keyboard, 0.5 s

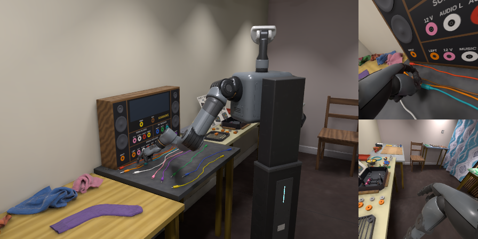R 507 481 2042, -28 89 35, 90 12 42, 71, tips 17 -13 122, 29 105 124, 6 44 75, -13 40 67. L -196 678 1624, -12 97 20, 95 6 30, 0, tips 35 -78 94, 30 -110 120, 6 -40 64, -13 -37 59. Base. Camera 702, 0 25 97, 100 1 0

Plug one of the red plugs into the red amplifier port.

L> a21 r5 w42
